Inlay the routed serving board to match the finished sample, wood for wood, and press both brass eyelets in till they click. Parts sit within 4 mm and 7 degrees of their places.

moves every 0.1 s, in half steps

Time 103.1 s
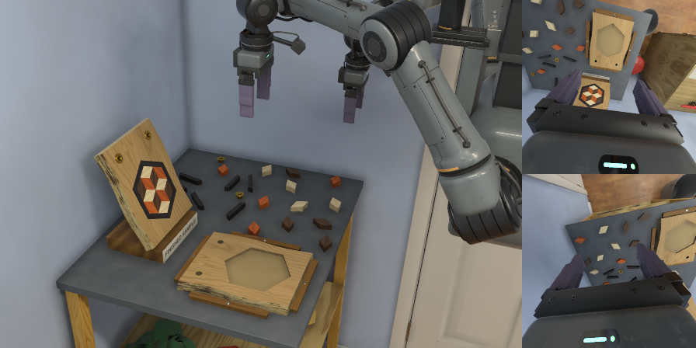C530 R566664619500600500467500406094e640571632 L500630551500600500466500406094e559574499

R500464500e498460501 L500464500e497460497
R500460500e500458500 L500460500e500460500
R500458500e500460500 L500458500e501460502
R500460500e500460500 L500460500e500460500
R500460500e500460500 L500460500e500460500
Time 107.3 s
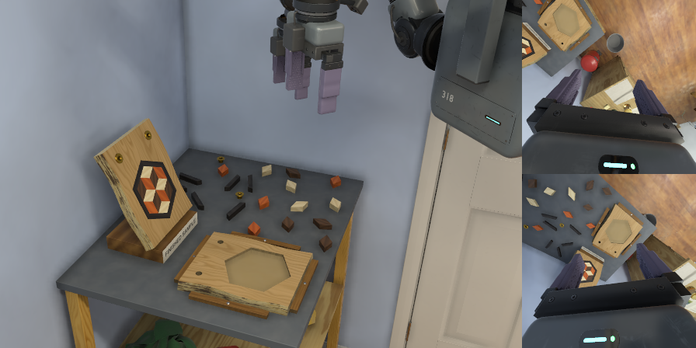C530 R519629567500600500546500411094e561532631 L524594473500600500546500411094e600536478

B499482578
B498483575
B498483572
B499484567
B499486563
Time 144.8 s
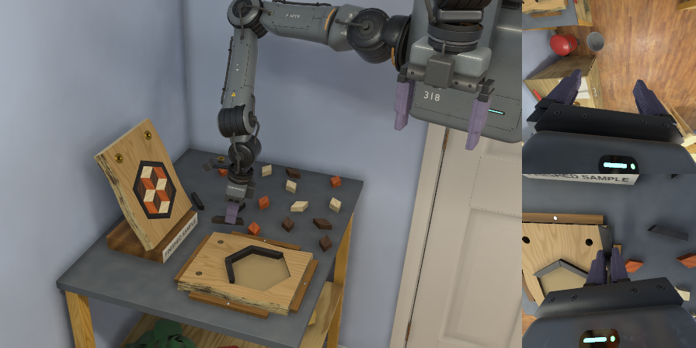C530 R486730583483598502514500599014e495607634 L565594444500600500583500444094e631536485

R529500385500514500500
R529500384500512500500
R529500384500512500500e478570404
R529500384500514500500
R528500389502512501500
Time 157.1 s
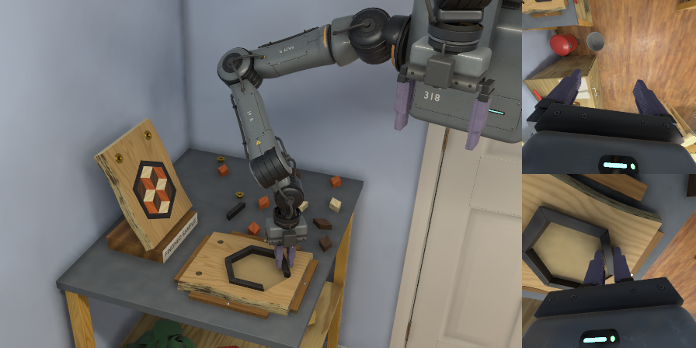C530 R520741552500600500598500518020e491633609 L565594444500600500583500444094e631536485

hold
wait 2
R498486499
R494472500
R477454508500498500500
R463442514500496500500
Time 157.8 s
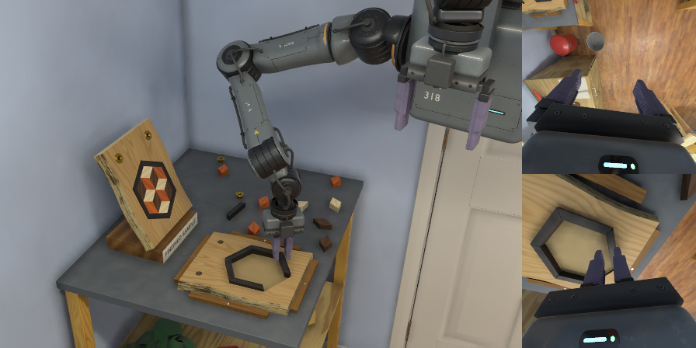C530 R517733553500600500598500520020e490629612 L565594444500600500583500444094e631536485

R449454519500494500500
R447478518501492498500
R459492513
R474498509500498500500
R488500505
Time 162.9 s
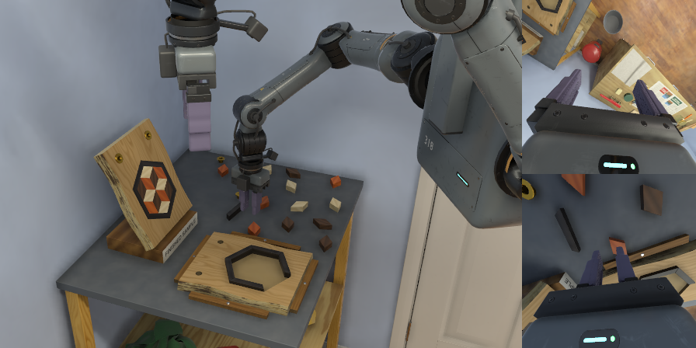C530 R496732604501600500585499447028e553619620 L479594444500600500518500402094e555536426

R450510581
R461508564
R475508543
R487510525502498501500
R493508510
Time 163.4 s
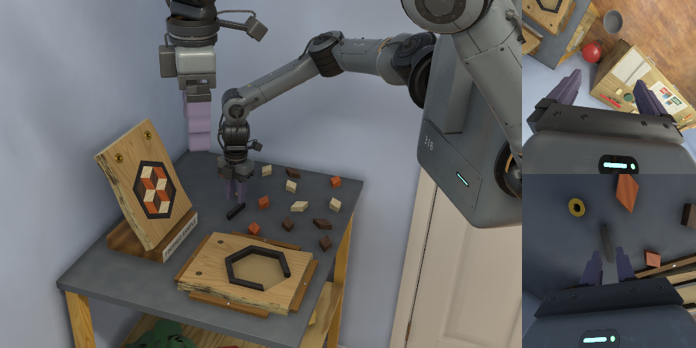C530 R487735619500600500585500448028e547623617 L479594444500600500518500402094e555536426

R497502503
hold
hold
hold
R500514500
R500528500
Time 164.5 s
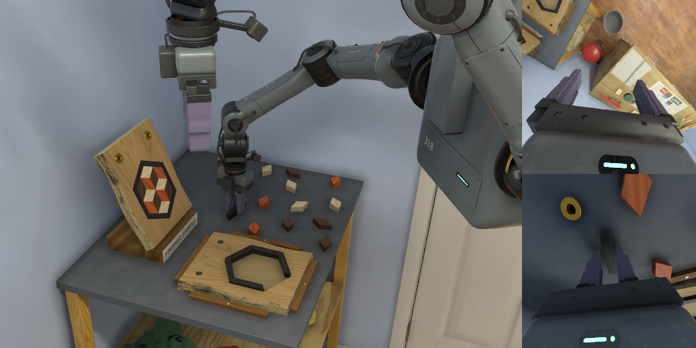C530 R487744619500600500585500448028e544628613 L479594443500600500518500402094e555536426

hold
R500502500
hold
hold
R501498498
R501486498
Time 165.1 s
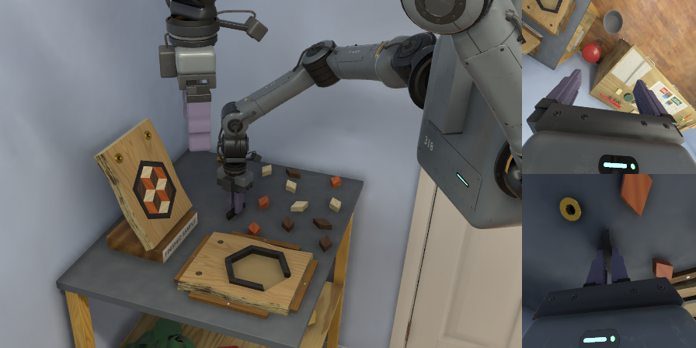C530 R487744619500600500585500447014e544628613 L479594444500600500518500402094e555536426

R502468492
R510448465500502500500
R519438435500506500500
R528452408500510500500
R533472391498512499500
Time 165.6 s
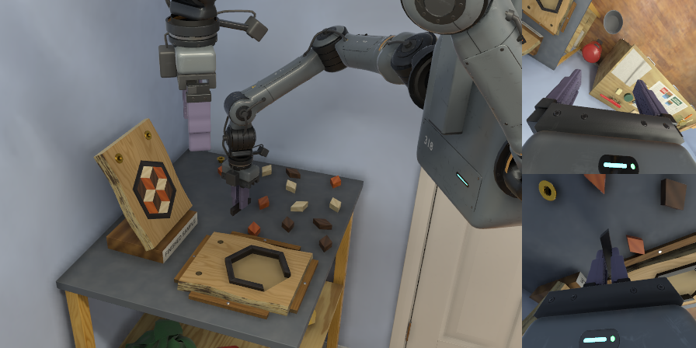C530 R492731603500600501582501443014e550620619 L479594444500600500518500402094e555536426

R538488382498512499500
R536496381500512500500
R536502381500512500500
R534502381498512499500
R536500381499512498500e466526474
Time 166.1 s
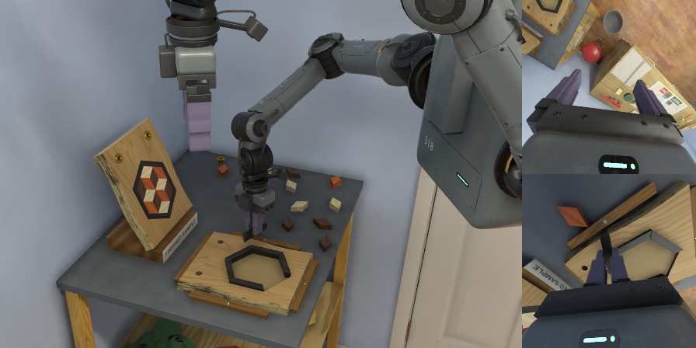C530 R502730570500600500575500433014e548624617 L479594444500600500518500402094e555536426

R536500381501512498500
R534500381500512500500
R537502386500512500500
R530500402500512500500
R525500420498510499500
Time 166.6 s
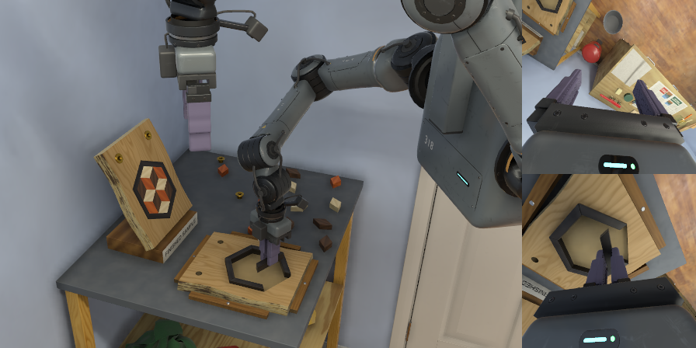C530 R511730541500600500567500425014e537635606 L479594444500600500518500402094e555536426

R518500445
R509500469500502500500
R504500487
R502500494
hold
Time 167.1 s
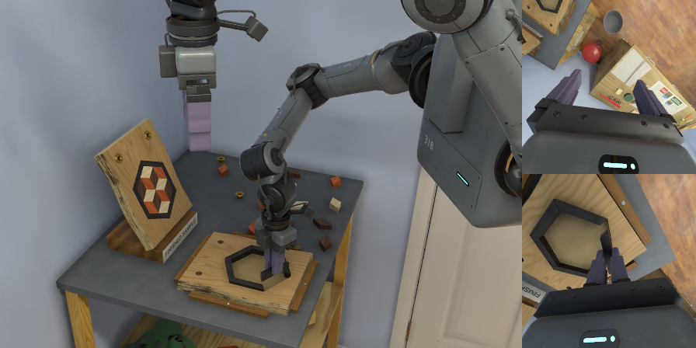C530 R513730534500600500565500424014e534638601 L479594444500600500518500402094e555536425

hold
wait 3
R504506501
R508512502
R512518501
R510522503
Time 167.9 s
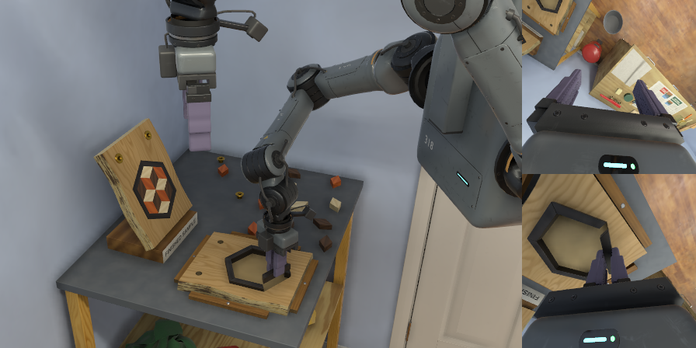C530 R514732535500600500565500424014e535639601 L479594444500600500518500402094e555536425

R508522502
R506520502
R502514499e495500496
R500508500e495498496
R495506505
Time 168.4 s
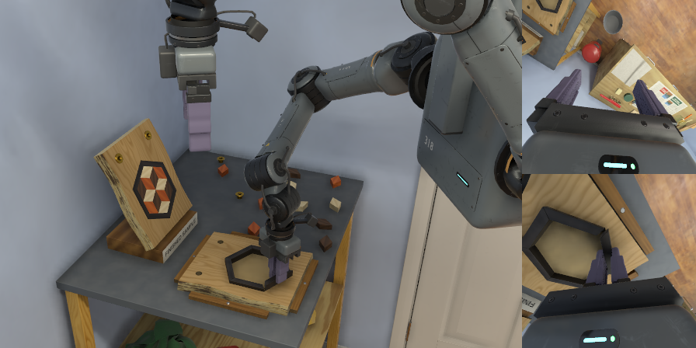C530 R515737535500600500565500424014e535640601 L479594443500600500518500402094e555536426

R493508509
R494510507
R498510501
R501510498
R501510498
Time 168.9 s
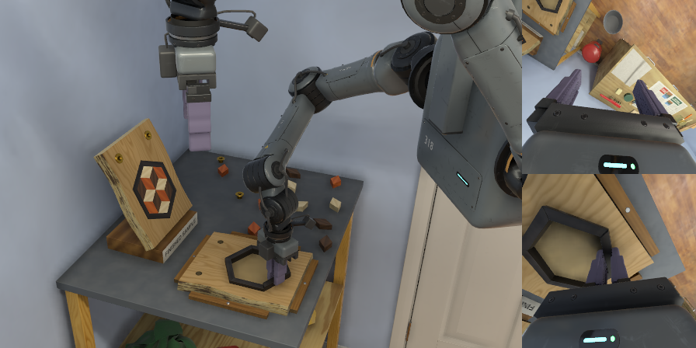C530 R515740536500600500565500424014e536641601 L479594444500600500518500402094e555536426

R500506500
hold
hold
R500500500500500500510
R500500500500500500506
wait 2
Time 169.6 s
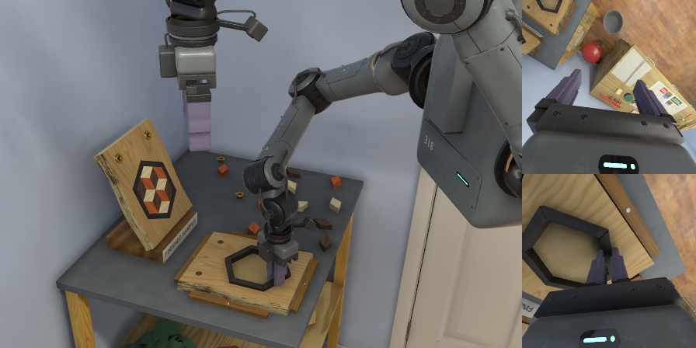C530 R515741536500600500565500424016e536641600 L479594444500600500518500402094e555536426

hold
hold
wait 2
R503488503
R507474510
R524468534500498500500
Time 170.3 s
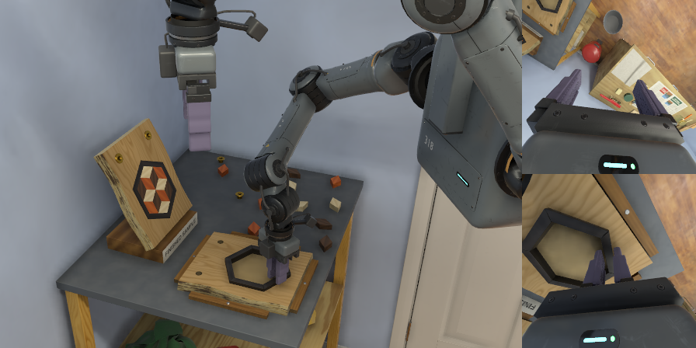C530 R515738537500600500565500424020e536640602 L479594444500600500518500402094e555536426

R546472559501496498524
R563482578501494498500
R568494584500492500500
R570500589500492500500
R570500589500492500500
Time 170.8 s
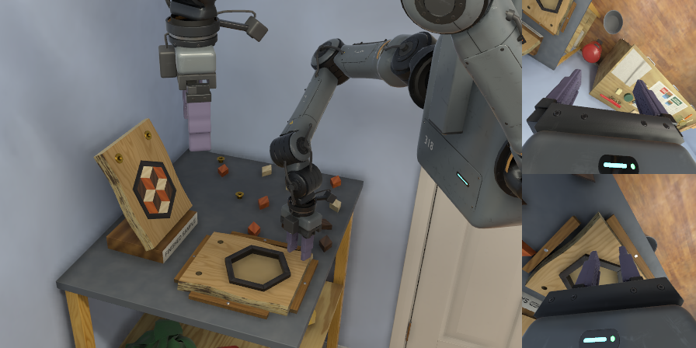C530 R531734557500600500570500428043e552626618 L479594444500600500518500402094e555536425

R568500588500492500500
R565500585500492500500
R556502572500492500500
R544504556
R529506535498498499500
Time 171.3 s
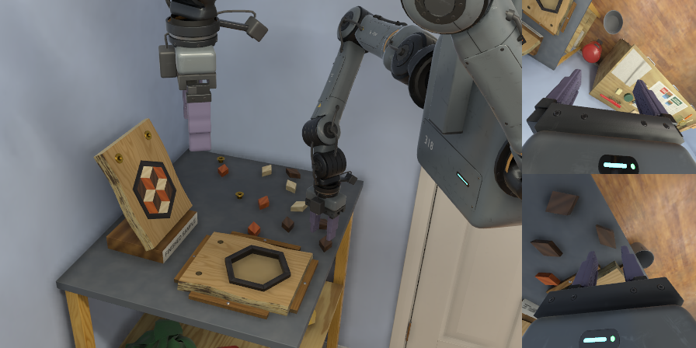C530 R547734578500600501574500433044e567609626 L479594444500600500518500402094e555536425

R517506521498498499500
hold
R501502502
hold
hold
hold
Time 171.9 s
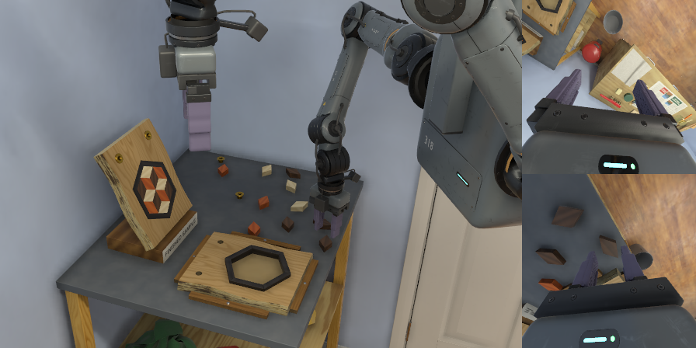C530 R550735581500600500575500434044e568607627 L479594444500600500518500402094e555536426

R501512498
R500524500
R501532498
R500532500
R500526500
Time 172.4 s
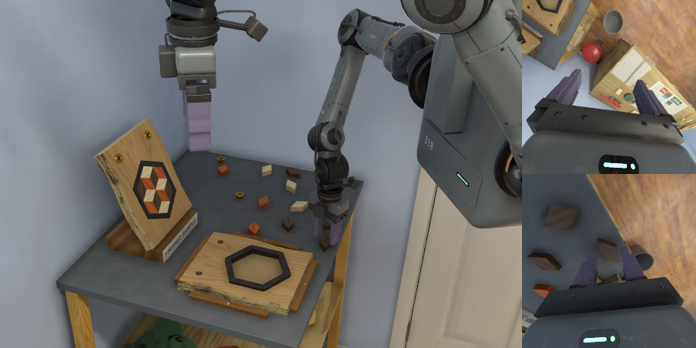C530 R550741581500600500575500434044e566612626 L479594444500600500518500402094e555536426

R502518501502500501475
hold
R500502500
hold
hold
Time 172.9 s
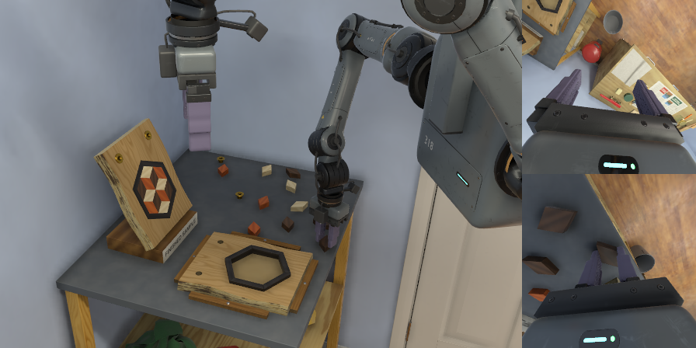C530 R550744581500600500575500434030e566614626 L479594444500600500518500402094e555536426

hold
R498498499
R498484499
R493466496500496500500
R471446479500478500500
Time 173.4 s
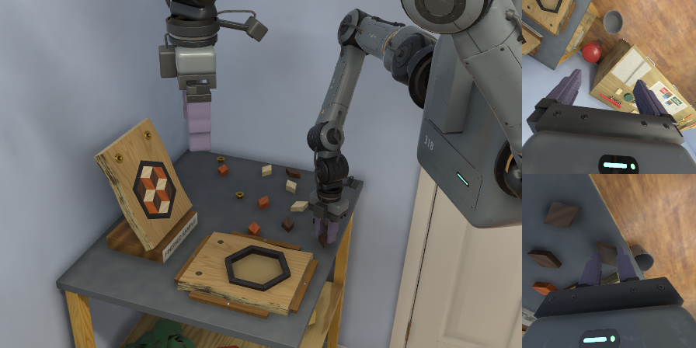C530 R548738580500600501577500436030e566611626 L479594444500600500518500402094e555536426

R448434456498462499500
R429442442500448500500
R419460435500440500500
R414480430501438498500
R415492432501440498500e426562460
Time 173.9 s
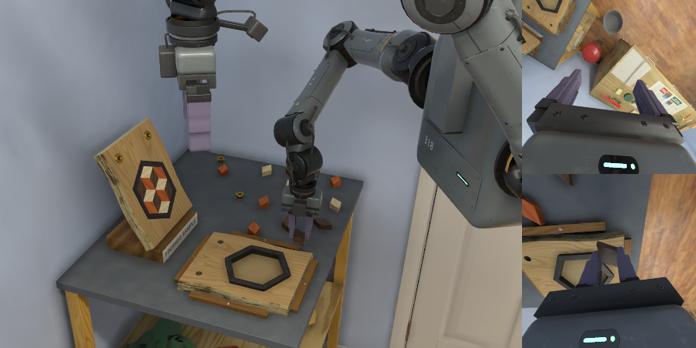C530 R528727563500600500599500484030e558618622 L479594444500600500518500402094e555536426

R425498437500444500500e429550457
R434498448501452502500
R455500462500466500500
R471500477500480500500
R488500490500490500500
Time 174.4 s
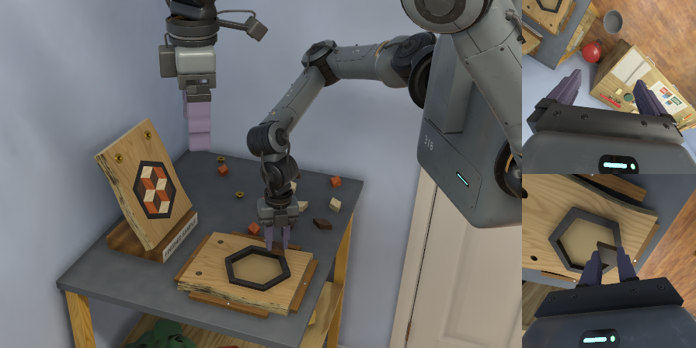C530 R514727552500600500598500517030e544628613 L479594444500600500518500402094e555536426

R497500497
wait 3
R500500500
hold
hold
R498508508
R496518515
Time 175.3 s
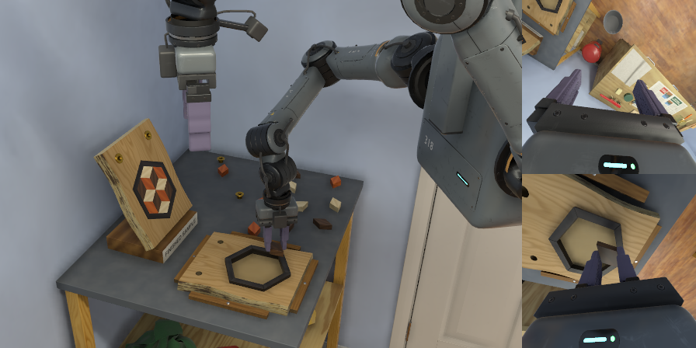C530 R514728553500600500598500518030e544628613 L479594444500600500518500402094e555536426

R494526519
R492528521
R493528517
R497524510
R499518504
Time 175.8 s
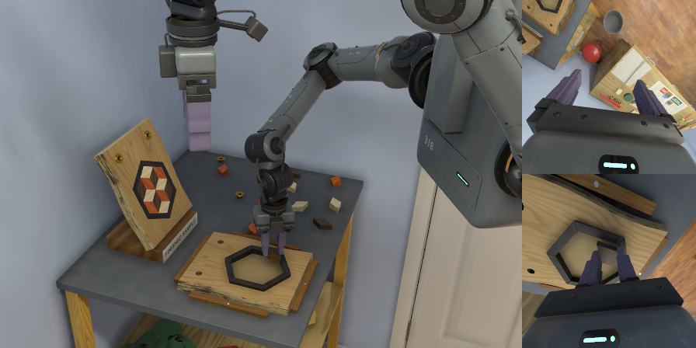C530 R513735557500600500598500518030e545629613 L479594444500600500518500402094e555536426

R500512500
R500512500
R502512501
R503510503
R503510503500498500510
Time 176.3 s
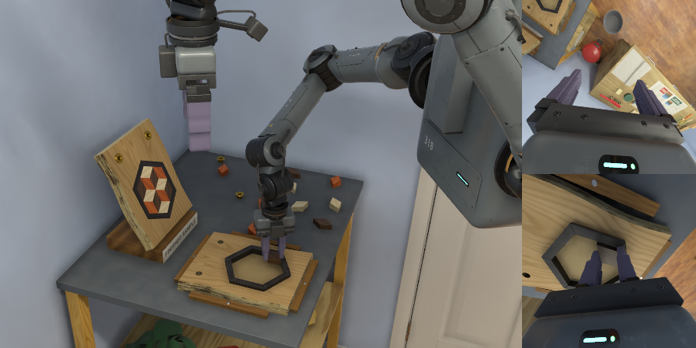C530 R513738558500600500598500518030e545631613 L479594444500600500518500402094e555536426

R501506502500498500504
hold
hold
hold
hold
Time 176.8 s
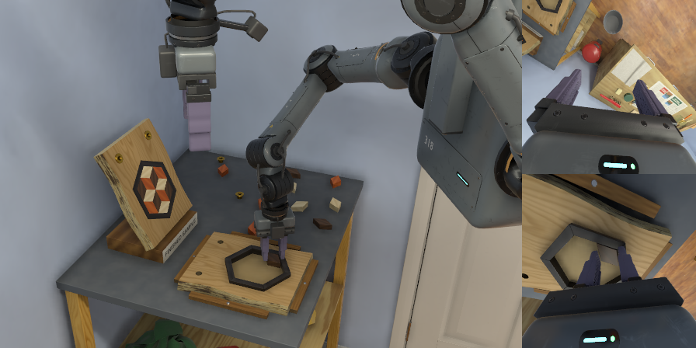C530 R513739558500600500598500519034e545631613 L479594444500600500518500402094e555536426

hold
hold
R501488504
R500474515
R497474547500502500500
R493482581500502500510
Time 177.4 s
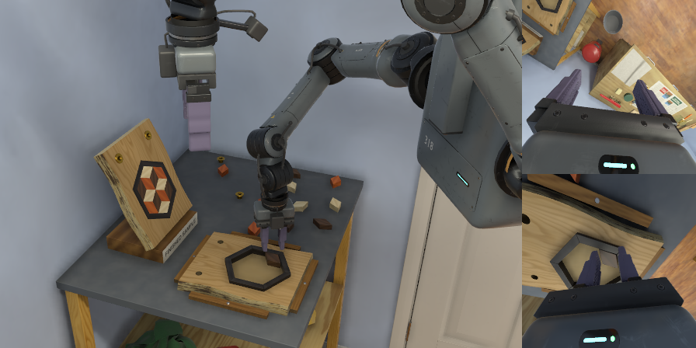C530 R513734565500600500598500518034e548627616 L479594443500600500518500402094e555536426

R493490604500502500500
R491496612
R492500616500502500500
R491500618
R489500618500502500500
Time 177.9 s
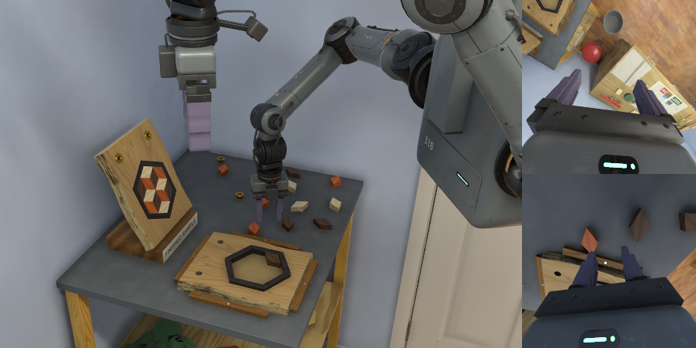C530 R510734597500600500599500517044e558616623 L479594444500600500518500402094e555536425

R492500616
R492500614500502500500
R491500610
R491502595501502502500
R493504575
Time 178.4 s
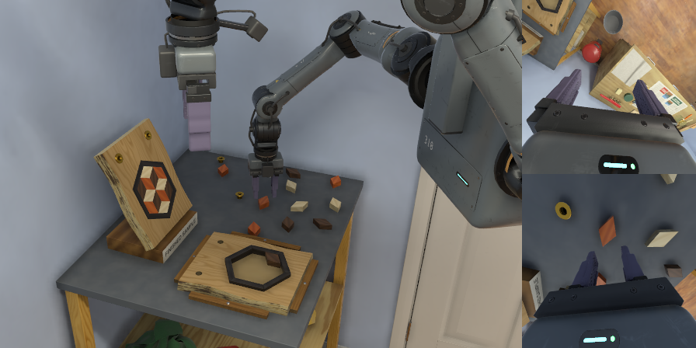C530 R508734626500600500599500515044e562612625 L479594444500600500518500402094e555536426

R496506549500502500500
R498506529
R501504513
hold
R500500500
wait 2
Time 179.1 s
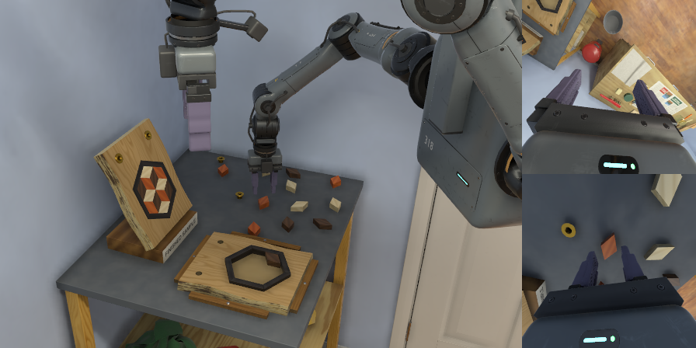C530 R508735631500600500599500514044e561613624 L479594444500600500518500402094e555536426

hold
R500512500
R500526500
R501534498
R499532498
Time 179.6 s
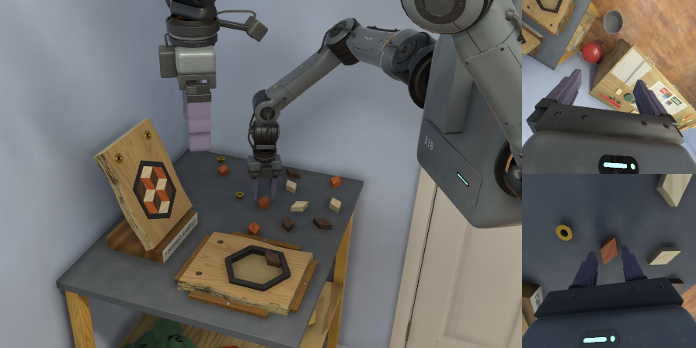C530 R508740631500600500599500514044e559617623 L479594444500600500518500402094e555536426

R500526500
R500518500500500500475
hold
R500502500
hold
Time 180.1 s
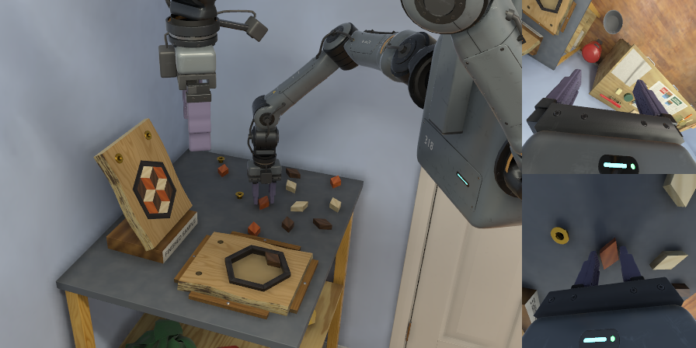C530 R507744631500600500599500514032e558619622 L479594444500600500518500402094e555536426

hold
hold
R500498500
R501484498
R498468491500502500500
R493448467500514500500
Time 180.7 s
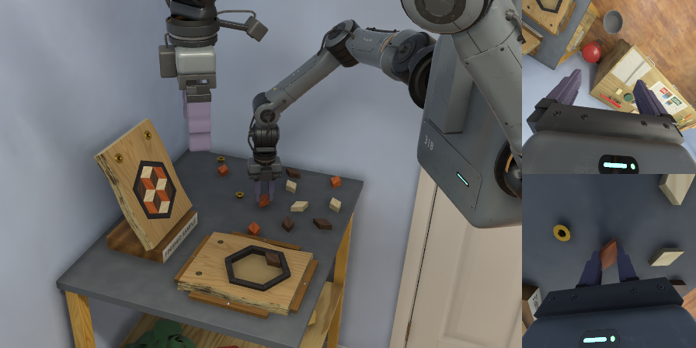C530 R507740630500600500599500514030e559617623 L479594444500600500518500402094e555536426

R489436437500526500500
R486442411500534500500
R485458394500542500500
R482478382498546499500
R480490380499548498500e465524486
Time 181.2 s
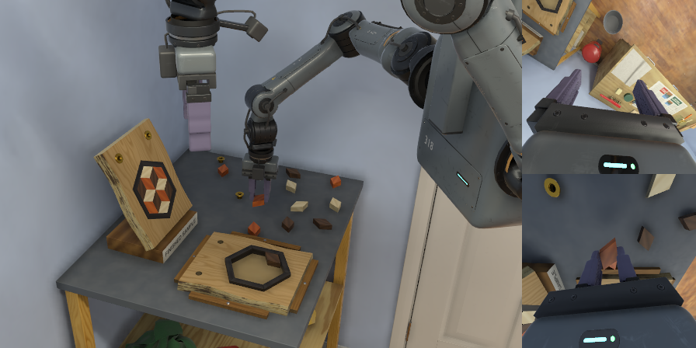C530 R504727605499600500598501479030e560613624 L479594444500600500518500402094e555536426

R481498378501550498500
R478498379500550500500
R482502380498548499500
R482502382500546500500
R484500398500540500500
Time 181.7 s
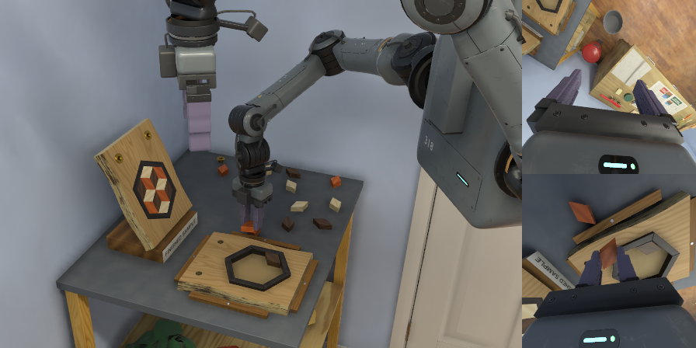C530 R498727572500600500579500438030e547624616 L479594444500600500518500402094e555536426

R488500419500534500500
R492500448500524500500
R495500467500512500500
R498500485500506500500
R499500496
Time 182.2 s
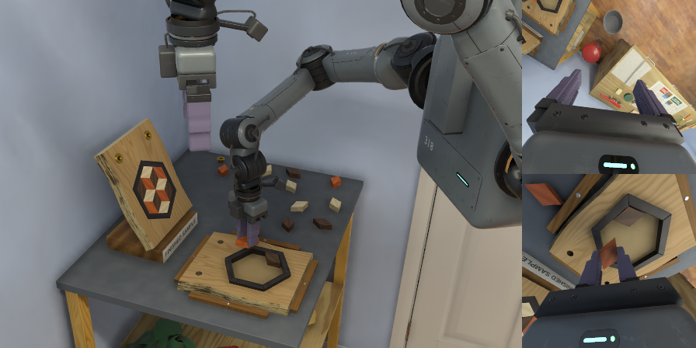C530 R496727559500600500565500424030e540630610 L479594444500600500518500402094e555536426

hold
hold
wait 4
R505508504
R510518507
R516526511
